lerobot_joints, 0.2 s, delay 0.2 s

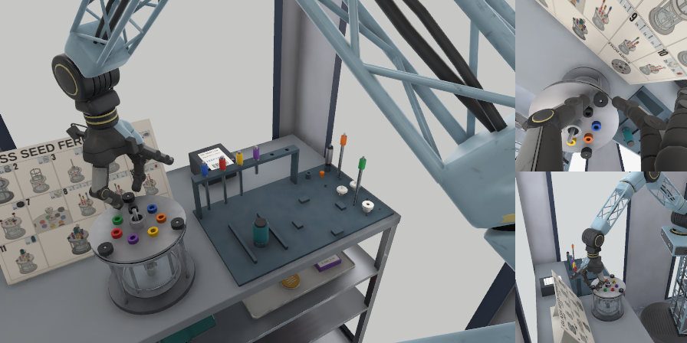R joints -33 47 11 85 -13 49 81, 658 482 201, 3 -2 -100, 84 -54 3, 38, tips 0 -32 176, 30 124 157, 0 29 178, -30 124 157. Torso joints 647. Camera 2 285 690, 81 -12 -58, -16 -99 -1
{"j1.pos": -32.5, "j2.pos": 46.9, "j3.pos": 10.8, "j4.pos": 84.9, "j5.pos": -13.0, "j6.pos": 49.0, "j7.pos": 81.2, "grip.pos": 25, "thumb_x.pos": 0.0, "thumb_y.pos": -31.8, "thumb_z.pos": 175.8, "index_x.pos": 30.3, "index_y.pos": 124.4, "index_z.pos": 157.2, "middle_x.pos": 0.0, "middle_y.pos": 29.4, "middle_z.pos": 177.8, "ring_x.pos": -30.3, "ring_y.pos": 124.4, "ring_z.pos": 157.3, "t1.pos": 646.9}

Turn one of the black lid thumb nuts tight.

{"j1.pos": -32.6, "j2.pos": 47.2, "j3.pos": 10.7, "j4.pos": 84.7, "j5.pos": -13.0, "j6.pos": 48.9, "j7.pos": 81.4, "grip.pos": 14, "thumb_x.pos": 0.0, "thumb_y.pos": -21.4, "thumb_z.pos": 175.8, "index_x.pos": 30.3, "index_y.pos": 124.3, "index_z.pos": 157.3, "middle_x.pos": 0.0, "middle_y.pos": 20.0, "middle_z.pos": 177.8, "ring_x.pos": -30.3, "ring_y.pos": 123.7, "ring_z.pos": 158.0, "t1.pos": 646.9}
